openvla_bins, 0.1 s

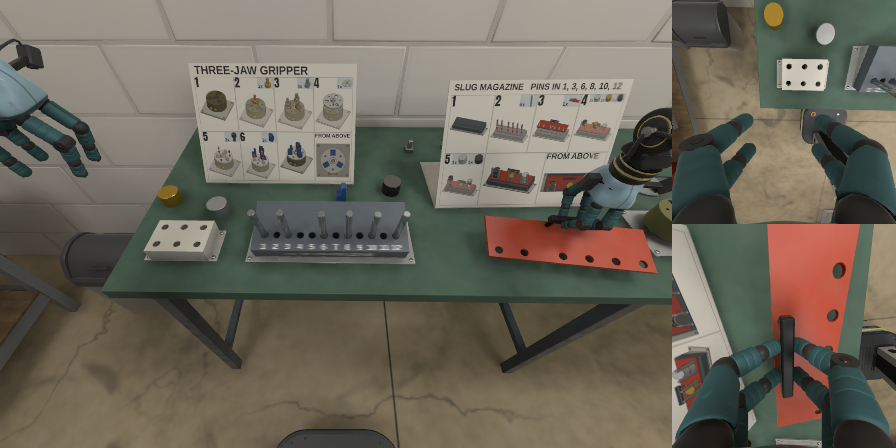R 500 -11 598, 1 56 83, -13 82 -56, 6, tips 19 -8 128, 19 14 132, -19 14 132, -19 -8 129. L -412 -94 421, 0 64 77, 100 0 0, 63, tips 18 40 131, 19 -40 131, -19 -40 131, -19 40 131. Base. Head 0 50. Camera 553, 0 -64 -77

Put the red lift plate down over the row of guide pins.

113 124 118 128 128 128 0 128 127 129 128 128 128 128 128 128 128 127 129 128 128 128 128 128 128 146 128 128 128 128 128 128 128 128 128 128 128 128 128 128 128 128 128
